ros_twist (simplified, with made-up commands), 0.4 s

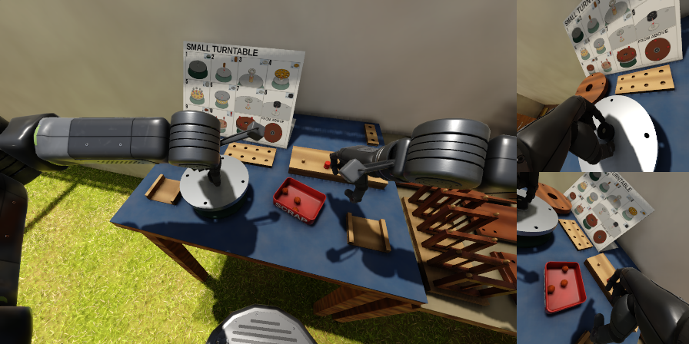R 441 -152 103, 1 0 -100, 96 30 1, 29, tips 16 17 107, 16 77 107, 6 44 74, -10 40 66, -22 39 60. L 457 157 93, 1 0 -100, -88 -48 -1, 24, tips 15 -19 124, 15 -74 126, 7 -44 74, -10 -40 66, -21 -39 59. Base. Head 6 40. Camera 157 7 464, 65 8 -76, 10 -100 -2

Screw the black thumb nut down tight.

right_twist: {linear: {x: -0.001, y: 0.002, z: 0.001}, angular: {x: 0.00, y: 0.00, z: 0.00}}
right_gripper: {position: 0.029}
right_thumb: {thumb_x: 0.000, thumb_y: 0.000, thumb_z: 0.000}
right_index: {index_x: 0.000, index_y: 0.000, index_z: 0.000}
right_middle: {middle_x: 0.000, middle_y: 0.000, middle_z: 0.000}
right_ring: {ring_x: 0.000, ring_y: 0.000, ring_z: 0.000}
right_little: {little_x: 0.000, little_y: 0.000, little_z: 0.000}
left_twist: {linear: {x: 0.000, y: 0.001, z: 0.000}, angular: {x: 0.00, y: 0.00, z: 0.00}}
left_gripper: {position: 0.018}
left_thumb: {thumb_x: 0.000, thumb_y: -0.010, thumb_z: 0.000}
left_index: {index_x: 0.001, index_y: 0.016, index_z: 0.000}
left_middle: {middle_x: 0.000, middle_y: 0.000, middle_z: 0.000}
left_ring: {ring_x: 0.000, ring_y: 0.000, ring_z: 0.000}
left_little: {little_x: 0.000, little_y: 0.000, little_z: 0.000}
cmd_vel: {linear: {x: 0.000, y: 0.000}, angular: {z: 0.000}}
head: {pan: 0.00, tilt: 0.00}
